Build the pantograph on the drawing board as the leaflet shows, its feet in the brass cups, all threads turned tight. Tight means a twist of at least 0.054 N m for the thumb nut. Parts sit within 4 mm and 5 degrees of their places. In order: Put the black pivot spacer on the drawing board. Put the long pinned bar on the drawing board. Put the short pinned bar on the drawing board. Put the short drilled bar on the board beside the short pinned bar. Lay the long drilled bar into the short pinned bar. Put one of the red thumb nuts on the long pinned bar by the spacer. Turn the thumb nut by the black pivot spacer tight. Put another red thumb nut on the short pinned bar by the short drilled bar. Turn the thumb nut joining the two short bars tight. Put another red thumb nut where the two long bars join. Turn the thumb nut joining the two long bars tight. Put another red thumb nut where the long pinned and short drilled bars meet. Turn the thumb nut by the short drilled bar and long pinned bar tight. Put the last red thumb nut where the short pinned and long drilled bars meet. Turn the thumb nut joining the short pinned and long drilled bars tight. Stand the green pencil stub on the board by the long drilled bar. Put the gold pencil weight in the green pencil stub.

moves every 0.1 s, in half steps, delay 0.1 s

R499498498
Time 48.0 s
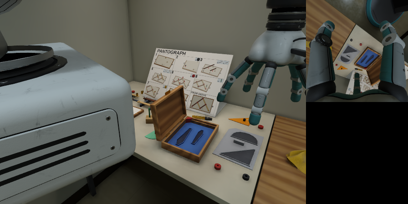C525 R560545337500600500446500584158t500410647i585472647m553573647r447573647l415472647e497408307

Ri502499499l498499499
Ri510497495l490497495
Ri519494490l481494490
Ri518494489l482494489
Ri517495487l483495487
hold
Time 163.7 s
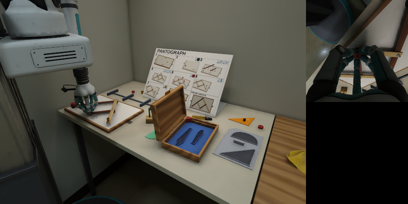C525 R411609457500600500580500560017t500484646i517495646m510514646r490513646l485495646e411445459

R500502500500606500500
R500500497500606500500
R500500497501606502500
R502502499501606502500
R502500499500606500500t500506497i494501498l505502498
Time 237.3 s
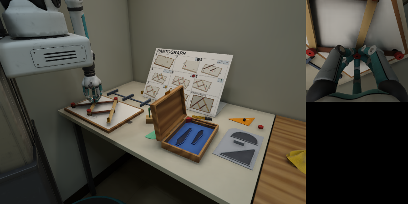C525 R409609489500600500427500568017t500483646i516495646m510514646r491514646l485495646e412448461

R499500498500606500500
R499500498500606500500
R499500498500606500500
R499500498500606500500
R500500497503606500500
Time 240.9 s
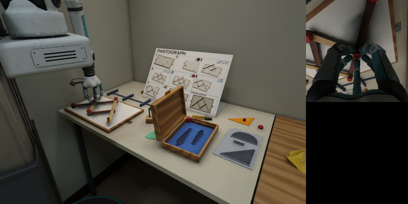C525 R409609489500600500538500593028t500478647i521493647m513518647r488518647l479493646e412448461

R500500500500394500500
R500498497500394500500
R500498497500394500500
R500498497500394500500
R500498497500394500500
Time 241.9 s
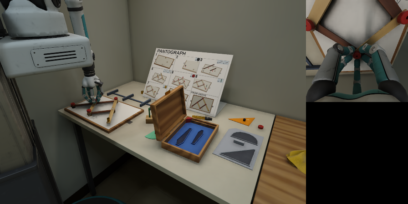C525 R409609489500600500400500498028t500478647i521493647m513518647r488518647l479493646e412448461

R500498497500394500500
R502498499500394500500
R500500497502394499500t500504500i497501500m498498500r501497500l502501500
R500500497502394499500t500506500i494502500m497496500r503496500l504501500
R500498497500408500500t500506500m497496500r503496500l504501500
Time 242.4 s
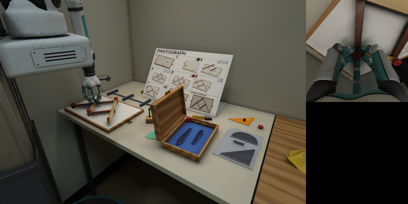C525 R409609489500600500446500416027t500479647i521494647m513518647r488517647l480493646e412449461

R500498500500446500500t500505500i494502500m497495500r503495500l505501500
R499498498t500502499i498500499m499498499r501499499l503501500
Rt500505497i494501496m497495496r504495496l504502497
Rt500508495i489503493m494492494r506491494l508503495
R500498497500506500500r506492495
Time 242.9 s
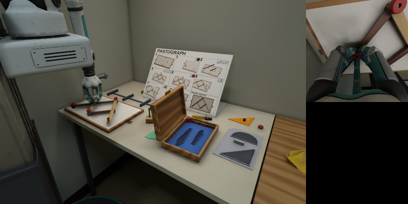C525 R409609489500600500487500401019t500483647i517495647m510514647r490514647l484495647e412449461

R500498497500540500500i490503495
R500498497500580500500
R499500498500600500500
R499500498500606500500
R499498498500606500500
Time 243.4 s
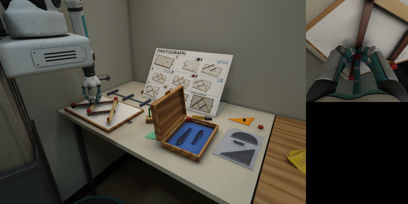C525 R409610489500600500442500419017t500484647i516495647m510514646r490514646l484495646e412449461

R499498498500606500500
R499498498500606500500
R500498497500606500500
R500498497502606499500
R499498498502606499500
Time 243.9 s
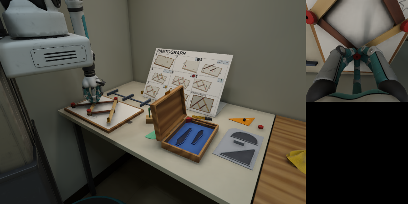C525 R409610489500600500400500504017t500484647i516495647m510514646r490514646l484495646e412449461

R499498498500606500500
R500498497501606502500
R500498497501606502500
R499498498500606500500
R499498498500606500500i491504495l508501496
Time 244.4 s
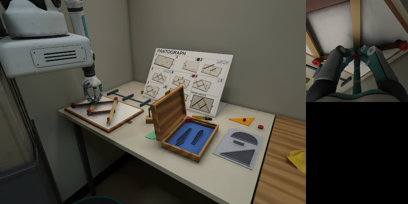C525 R409610489500600500448500585017t500484647i516495647m510514646r490514646l484495646e412449461

R499498498500606500500
R500498497500606500500
R500500497500606500500
R500500497500606500500
R500498497500606500500
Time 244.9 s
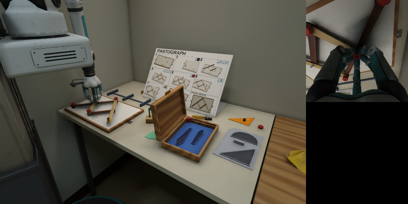C525 R409610489500600500542500591017t500484647i516496646m510514646r490514646l484495646e412449461

R500498497502606499500
R500498497502606499500
R499498498501606502500
R500500500501606502500
R502500499500606500500
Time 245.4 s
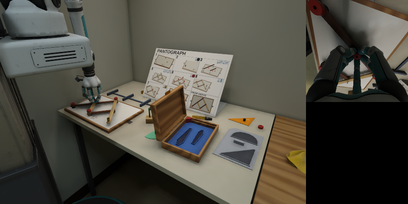C525 R409610489500600500599500514017t500484646i516496646m510514646r490514646l484495646e412449461

R500498497500606500500
R500498497500606500500t500506497i492502496m495494496l507502496
R500500497502606499500t500503499i496501498m498497498r503496498l503501498
R499500498502606499500t500499500i500501500m500499500r500500501l500500501
R499498498500582500500i501500500m500501500r500501500l499500500
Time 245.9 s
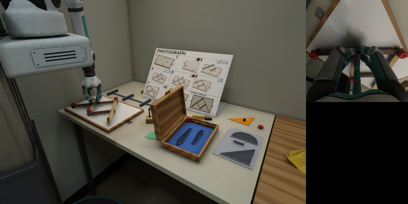C525 R409610489500600500567500425018t500484647i516495647m510514646r490514646l484495646e412449461

R499500498500540500500m500501500r499501500
Rt500499499i501500499l499499499
Rt500498500m501501500r499501500l498499500
R500498497500500500500t500496500i504499500m502503499r498502499l497498500
R500498497500484500500t500497500l498499500
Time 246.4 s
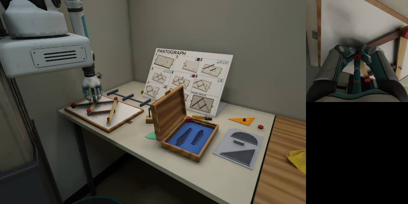C525 R409610489500600500534500406022t500482646i518495646m511516647r489516647l482494646e412449461

R500496497500444500500m501502500
R500496497500410500500t500499500i501499500
R502496499500396500500m500500501r500501501l499500501
R502496499500394500500
R499496498500394500500
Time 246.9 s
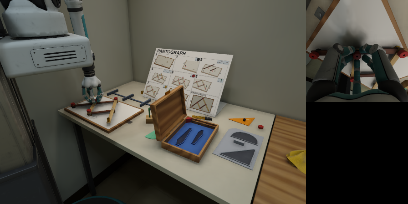C525 R409610489500600500579500439028t500478646i521494647m513518646r487518646l480493646e412449461

R499496498500394500500
R499498498500394500500
R502498499500394500500
R500498497500394500500
R500498497500394500500
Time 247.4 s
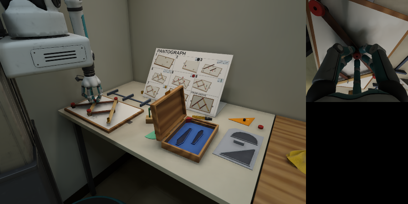C525 R409609489501600500594499533028t500478646i521493646m513518647r487518647l479493647e412449461

R500498497500394500500
R502498499500394500500
R500498500500394500500
R499500498500394500500
R499500498500394500500
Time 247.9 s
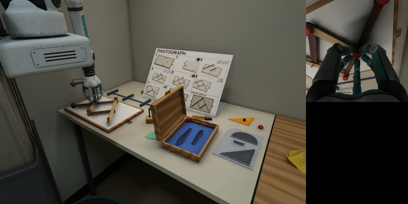C525 R409609489500600501525499597028t500478646i521493646m513518647r487518647l479493647e412448461

R500498497500394500500
R500498497499394498500
R500498497499394498500
R499498498500394500500
R500498497500394500500
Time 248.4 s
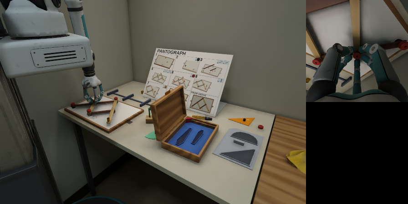C525 R409609489500600500433500574028t500478646i521493646m513518647r487518647l479493647e412449461

R500498497500394500500
R500498497500394500500
R500498500500394500500
R500498500500394500500
R500498497500394500500
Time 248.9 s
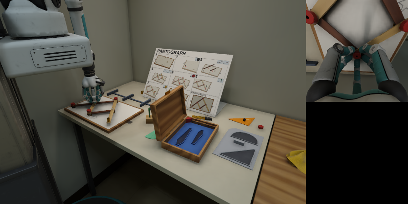C525 R409609489500600500401500484028t500478646i521493646m513518647r487518647l479493647e412449461

R499498496500394500500
R500498497500394500500t500501500i499500500m499498500r501498500l502501500
R500498497500394500500t500505500i495501500m497496500r503495500l505502500
R500498497500400500500m497496500l505502500
R499498498500434500500t500505500i495502500m497495500r503495500l505502500
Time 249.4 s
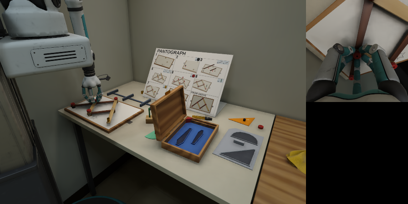C525 R409609489500600500459500409024t500480647i520493647m512516647r488516647l481494647e412449461

R499498498500474500500t500501500i499501499m499498499r501498499l502501499
Rt500503498i495502497m497495497r504495497l506502497
Rt500506496i491503494m494491494r506492494l509503494
R502498499501502502500m495492495
R502498499501532502500i492502496
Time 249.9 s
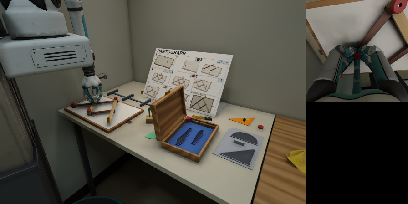C525 R409609489500600500487500401018t500483646i517495646m510514647r490513647l484495647e412449461

R500500497500574500500l508503496
R499500498500598500500
R499500498502606499500l508502496
R500498497500606500500
R500498497500606500500
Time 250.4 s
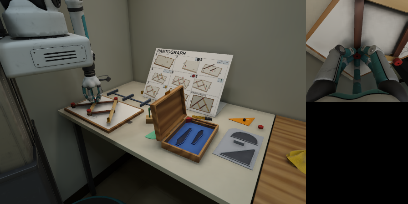C525 R409610489500600500430500429017t500483646i516494646m510513646r491513646l484495646e412449461

R502500499500606500500
R499500498500606500500
R499498498500606500500
R500498497500606500500
R500500497500606500500
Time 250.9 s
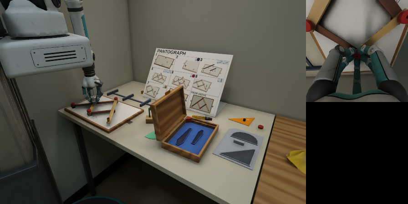C525 R409610489500600500402500519017t500483646i516494646m510513646r491513646l484495646e412449461

R500500497500606500500
R500498497500606500500
R499498498500606500500
R499500498500606500500t500506497m494494496r504494496l508501496
R499500498500606500500
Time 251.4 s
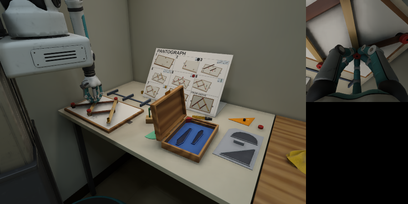C525 R409610489500600500462500592017t500483646i516494646m510513646r491513646l484495646e412449461

R500498497500606500500
R500500497502606499500
R499500498502606499500
R499498498501606502500
R499500498501608502500
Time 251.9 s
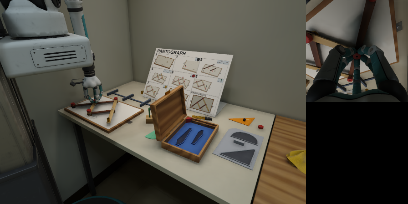C525 R409610489501600500556500583017t500483646i516494646m509514646r490513646l484494646e412449461

R500500497500606500500
R500498497500606500500
R499500498500606500500
R499500498500606500500
R499498498502606499500
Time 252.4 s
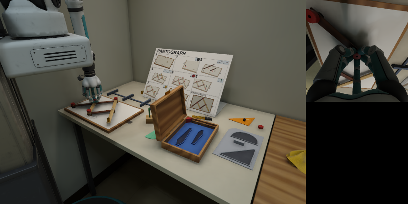C525 R409610489500600500600500498017t500483646i516495646m509514646r490513646l484494646e412449461

R500500497502606499500
R500500497500606500500t500503498i496501498m498496498r503496498l505501498
R500500497500606500500t500501500i499500500m500499500r500499500l501500500
R499500498500590500500t500499500i501500500m500501500r500501500l499500500
R499500498500550500500m500501500r499501500
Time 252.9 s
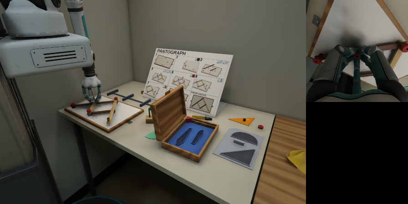C525 R409610489500600500554500416018t500482646i516494646m510514646r490513646l484494647e412449461

Rt500499500i501500500l499499500
Rt500499500m500501500r499501500l499499500
Rt500498500i502499500m501502500r498502500l498499500
R500498497502484499500
R500496497502446499500r499501500
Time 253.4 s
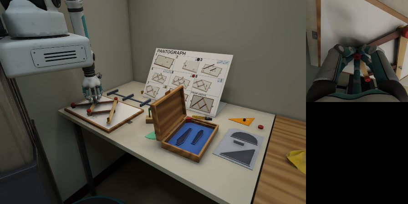C525 R409610489500600500534500406022t500481646i518494646m511516647r489515646l482494647e412449461

R500496497500414500500t500499500m501501500r499501500l498500500
R500496500500402500500i501500500m502501500
R500496500500400500500t500499500r500501500
R500498497500400500500r500501500
R500498497498400501500
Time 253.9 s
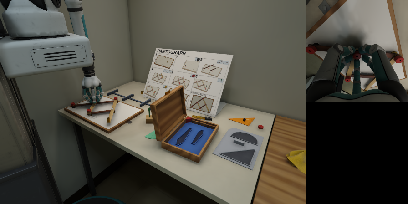C525 R409610489501600500588500452026t500479646i520493646m512517647r487517646l480493646e412449461

R500498497498400501500
R502498499500402500500
R500498497500402500500i501500501
R499498498500400500500
R499498498500400500500
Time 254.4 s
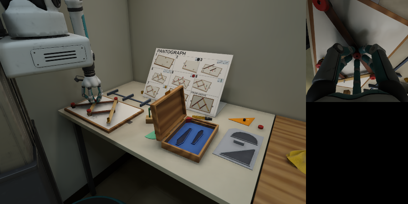C525 R409610489500600500591500541027t500479646i520493646m513518647r487518646l480493647e412449461

R500498497500400500500t500502501i497501500m498498500r501498500l502501500
R500498497500400500500t500504501i494502500m497496500r503496500l505502500
R502498499500416500500t500504500m497496500
R500498500500454500500t500506500i494502500m497495500r503496500l505501500
Rt500502499i497501498m498498499r501498499l502501499
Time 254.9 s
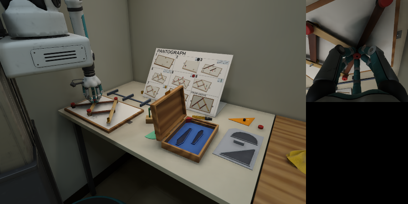C525 R409609489500600500525500597021t500482647i517495647m511515647r489515647l483495647e412449461

Rt500505497i492502495m496494496r504495496l507502496
R500500497500500500500t500506496i490503494m495492494r506493494l509503494
Rr506493495
Ri491503495
R500498497500516500500t500506497i490503495m495492495l509504495
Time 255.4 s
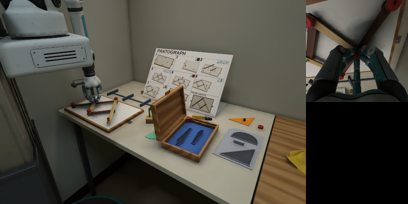C525 R409610489500600500519500598017t500484646i516495647m510514646r490513646l484495646e412449461

R500498497500554500500i490503494r506493495
R499500498500586500500
R499500498501598502500
R500500497501600502500
R500498497500602500500
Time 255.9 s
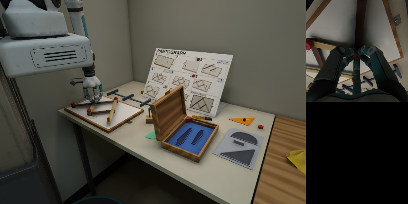C525 R409610489500600500567500574017t500484646i515495646m510514646r490514646l484495646e412449461

R499498498500602500500
R499500498500600500500
R500498497500596500500
R500498497500584500500i490504495m494492495l510502495
R500500497502574499500
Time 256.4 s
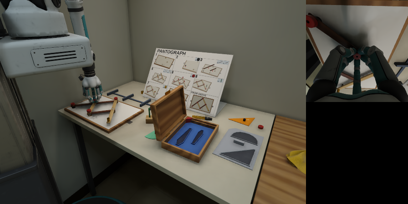C525 R409610489500600500600500491017t500484646i516495646m510514646r490514646l484496646e412449461

R500500497502570499500
R499500498500570500500t500507496i490505495m493493495r503492496l510501495
R500500500500570500500
R502500499500572500500i491506495m491494495r502491496l510499496
R500500497500572500500
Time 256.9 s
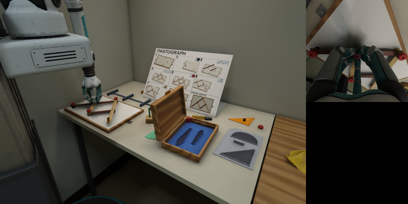C525 R409610489500600500573500431017t500484646i515494646m511512646r492515645l484497646e412449461

R500498497500560500500i493509495m489495495r500489496l511496495
R500498497500532500500i494511495m488497495r499487496l512495495
Ri495512495m487498495r498486495l512493494
R499500498500502500500
hold
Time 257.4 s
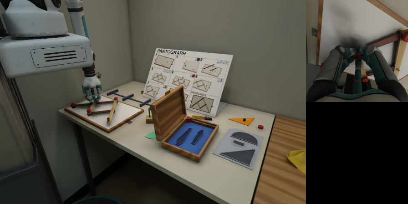C525 R409610489500600500540500408017t500484645i513492646m513511646r493516646l483499646e412449461

Rt500504498i496505497m492499497r501493497l507498497
Rt500501500i499501500m499500500r500499500l501500500
Rt500499500i501500500m500501500r499500500l500500501
Rm500501500r499500500l499499500
R500500497500502500500t500499500i501501500r499500500
Rt500499500i502500500m500501500r499500500l499499500
